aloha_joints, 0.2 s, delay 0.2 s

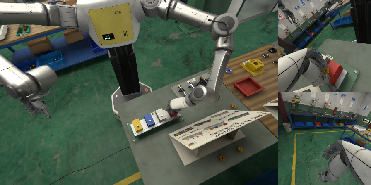R joints 116 71 -125 108 -93 90 -3, 541 -401 338, 35 -13 -93, -49 -87 -7, 51, tips 13 17 134, 26 84 135, 7 84 136, -11 43 71. L joints 64 64 -95 82 -43 51 80, 556 256 108, 0 1 -100, 21 98 0, 21, tips 15 -32 134, 26 -69 135, 7 -68 135, -11 -46 60. Torso joints 841. Base. Camera 886 43 880, -55 3 -84, 18 98 -9
[1.115, 1.122, -1.652, 1.431, -0.748, 0.898, 1.394, 0.20, 0.015, -0.032, 0.134, 0.026, -0.069, 0.135, 0.007, -0.068, 0.135, -0.011, -0.046, 0.060, 2.026, 1.246, -2.178, 1.891, -1.629, 1.566, -0.049, 0.49, 0.013, 0.017, 0.134, 0.026, 0.084, 0.135, 0.007, 0.084, 0.136, -0.011, 0.043, 0.071, 0.841, 0.000, 0.000, 0.000]

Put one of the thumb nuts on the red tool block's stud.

[1.199, 0.945, -1.685, 1.210, -0.861, 1.348, 0.904, 0.06, 0.012, -0.047, 0.129, 0.025, -0.061, 0.133, 0.006, -0.061, 0.132, -0.011, -0.046, 0.060, 2.027, 1.247, -2.178, 1.893, -1.629, 1.567, -0.048, 0.49, 0.013, 0.018, 0.134, 0.026, 0.085, 0.135, 0.007, 0.084, 0.136, -0.011, 0.044, 0.071, 0.841, 0.000, 0.000, 0.000]
